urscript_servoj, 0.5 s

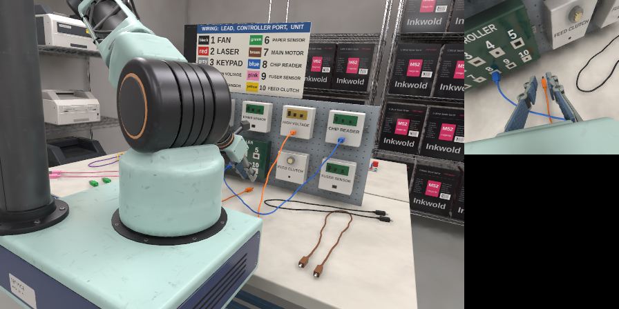R joints -71 61 -54 116 142 13 -82, 604 163 66, 69 -13 -71, -18 -98 1, 25. Torso joints 417. Base. Camera -254 -241 369, 85 46 -24, 49 -87 7
servoj([-1.2436, 1.0575, -0.9482, 2.0181, 2.4825, 0.2201, -1.4333])
rq_move(209)
set_torso([0.417])
set_base([0.000, 0.000, 0.0000])

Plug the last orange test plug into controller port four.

servoj([-1.2467, 1.1170, -0.9355, 1.9954, 2.5151, 0.2146, -1.3967])
set_base([0.000, 0.000, -0.0002])
